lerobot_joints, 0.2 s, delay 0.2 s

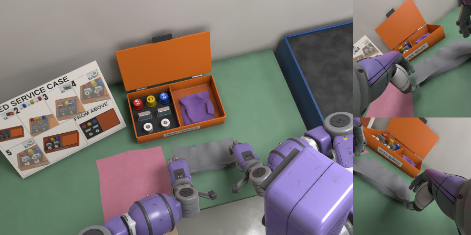R joints 80 34 -99 136 12 -105 105, 371 -60 62, 16 -2 -99, 98 -13 16, 37, tips 14 21 124, 24 73 125, 6 73 125, -10 40 66. L joints 95 57 -114 137 9 -70 95, 399 138 59, 17 -2 -98, -98 14 -17, 38, tips 15 -21 124, 21 -73 126, 4 -73 125, -12 -74 122. Torso joints 494. Base. Camera 69 255 1300, 39 -13 -91, -38 -93 -3
{"right_j1.pos": 79.7, "right_j2.pos": 34.0, "right_j3.pos": -99.0, "right_j4.pos": 135.9, "right_j5.pos": 12.3, "right_j6.pos": -105.1, "right_j7.pos": 104.9, "right_grip.pos": 39, "right_thumb_x.pos": 14.4, "right_thumb_y.pos": 21.0, "right_thumb_z.pos": 123.8, "right_index_x.pos": 23.9, "right_index_y.pos": 73.4, "right_index_z.pos": 124.9, "right_middle_x.pos": 6.2, "right_middle_y.pos": 73.5, "right_middle_z.pos": 125.1, "right_ring_x.pos": -9.7, "right_ring_y.pos": 40.1, "right_ring_z.pos": 66.2, "left_j1.pos": 95.2, "left_j2.pos": 56.9, "left_j3.pos": -114.4, "left_j4.pos": 137.3, "left_j5.pos": 9.2, "left_j6.pos": -70.3, "left_j7.pos": 95.4, "left_grip.pos": 39, "left_thumb_x.pos": 15.0, "left_thumb_y.pos": -20.5, "left_thumb_z.pos": 124.2, "left_index_x.pos": 21.0, "left_index_y.pos": -72.9, "left_index_z.pos": 125.7, "left_middle_x.pos": 3.6, "left_middle_y.pos": -73.5, "left_middle_z.pos": 125.4, "left_ring_x.pos": -12.5, "left_ring_y.pos": -73.7, "left_ring_z.pos": 121.6, "t1.pos": 493.8, "forward.pos": 0.0, "left.pos": 0.0, "turn_left.pos": 0.0}

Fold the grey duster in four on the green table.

{"right_j1.pos": 82.6, "right_j2.pos": 37.5, "right_j3.pos": -91.9, "right_j4.pos": 130.8, "right_j5.pos": 24.0, "right_j6.pos": -97.5, "right_j7.pos": 98.5, "right_grip.pos": 40, "right_thumb_x.pos": 14.6, "right_thumb_y.pos": 20.6, "right_thumb_z.pos": 123.8, "right_index_x.pos": 23.9, "right_index_y.pos": 73.6, "right_index_z.pos": 124.9, "right_middle_x.pos": 6.1, "right_middle_y.pos": 73.7, "right_middle_z.pos": 125.0, "right_ring_x.pos": -9.8, "right_ring_y.pos": 40.1, "right_ring_z.pos": 66.3, "left_j1.pos": 101.3, "left_j2.pos": 55.5, "left_j3.pos": -111.2, "left_j4.pos": 130.7, "left_j5.pos": 26.5, "left_j6.pos": -64.7, "left_j7.pos": 87.4, "left_grip.pos": 40, "left_thumb_x.pos": 15.1, "left_thumb_y.pos": -20.0, "left_thumb_z.pos": 124.3, "left_index_x.pos": 21.0, "left_index_y.pos": -73.2, "left_index_z.pos": 125.7, "left_middle_x.pos": 3.6, "left_middle_y.pos": -73.7, "left_middle_z.pos": 125.3, "left_ring_x.pos": -12.5, "left_ring_y.pos": -73.9, "left_ring_z.pos": 121.6, "t1.pos": 493.7, "forward.pos": 0.1, "left.pos": -0.2, "turn_left.pos": 0.0}
